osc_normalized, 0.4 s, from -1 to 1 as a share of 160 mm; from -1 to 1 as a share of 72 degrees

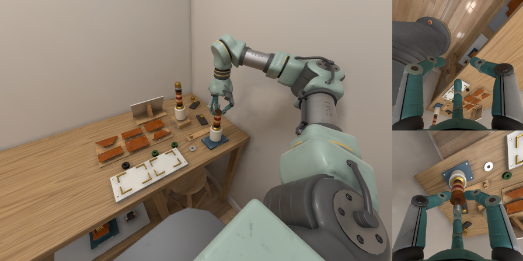R 450 -467 190, -1 -1 -100, 86 50 -2, 26, tips 0 -22 146, 20 11 146, -16 9 146. L 278 281 302, 0 0 -100, 50 87 0, 55, tips 0 36 146, 31 -18 146, -31 -17 146. Base. Head -39 42. Camera 90 -53 557, 58 -47 -67, -63 -78 0

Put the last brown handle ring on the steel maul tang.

[0.000, 0.000, 0.000, 0.000, 0.000, 0.000, 0.54, 0.000, -0.067, 0.020, 0.065, 0.046, 0.026, -0.053, 0.033, 0.020, 0.000, 0.000, 0.000, 0.000, 0.000, 0.000, 0.23, 0.000, 0.000, 0.000, 0.000, 0.000, 0.000, 0.000, 0.000, 0.000, 0.000, 0.000, 0.000, 0.000, 0.000]
